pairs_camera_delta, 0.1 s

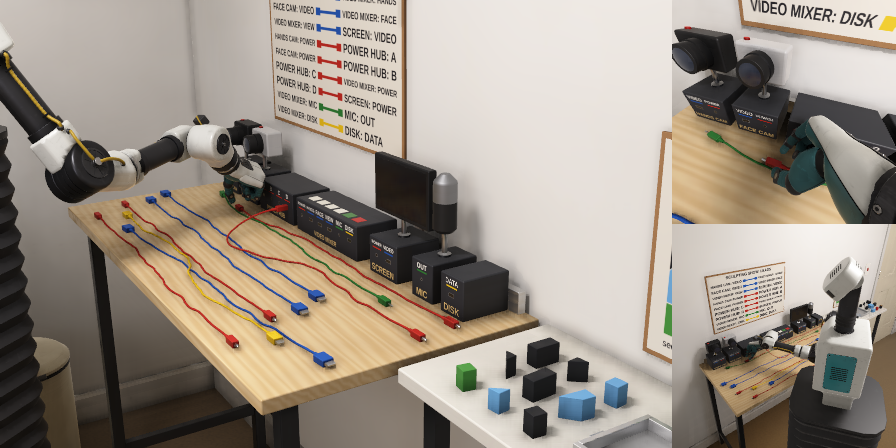R -220 -62 2035, -22 69 69, 88 -17 44, 12, tips 15 27 124, 15 66 126, 6 43 74, -10 40 66, -21 39 59. Base. Camera 600, -3 -95 -31

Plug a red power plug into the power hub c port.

position x=-2 y=+15 z=+12 rotation rx=-0.1 ry=+0.9 rz=-0.1 grip=+1 thumb thumb_x=+0 thumb_y=+0 thumb_z=+0 index index_x=+0 index_y=+0 index_z=+0 middle middle_x=+0 middle_y=+0 middle_z=+0 ring ring_x=+0 ring_y=+0 ring_z=+0 little little_x=+0 little_y=+0 little_z=-1 | base forward=+0 left=+0 turn_left=+0.0
